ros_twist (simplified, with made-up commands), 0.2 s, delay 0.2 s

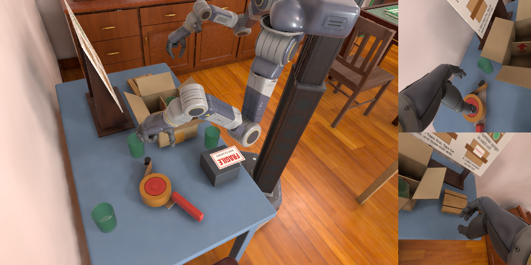R 459 -165 193, 0 0 -100, 97 26 0, 18, tips 15 31 124, 24 64 126, 6 63 125, -10 40 66, -21 39 60. L 400 400 203, 0 1 -100, -100 9 0, 84, tips 15 3 125, 24 -96 126, 6 -96 126, -10 -40 66, -22 -39 59. Base. Camera 223 934 825, 6 -69 -72, -99 -15 7

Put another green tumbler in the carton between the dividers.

right_twist: {linear: {x: 0.000, y: 0.000, z: 0.000}, angular: {x: 0.00, y: 0.00, z: 0.00}}
right_gripper: {position: 0.018}
right_thumb: {thumb_x: 0.000, thumb_y: 0.000, thumb_z: 0.000}
right_index: {index_x: 0.000, index_y: 0.000, index_z: 0.000}
right_middle: {middle_x: 0.000, middle_y: 0.000, middle_z: 0.000}
right_ring: {ring_x: 0.000, ring_y: 0.000, ring_z: 0.000}
right_little: {little_x: 0.000, little_y: 0.000, little_z: 0.000}
left_twist: {linear: {x: 0.111, y: 0.212, z: -0.002}, angular: {x: -0.01, y: -0.02, z: 0.07}}
left_gripper: {position: 0.084}
left_thumb: {thumb_x: 0.000, thumb_y: 0.000, thumb_z: 0.000}
left_index: {index_x: 0.000, index_y: 0.000, index_z: 0.000}
left_middle: {middle_x: 0.000, middle_y: 0.000, middle_z: 0.000}
left_ring: {ring_x: 0.000, ring_y: 0.000, ring_z: 0.000}
left_little: {little_x: 0.000, little_y: 0.000, little_z: 0.000}
cmd_vel: {linear: {x: 0.000, y: 0.000}, angular: {z: 0.00}}
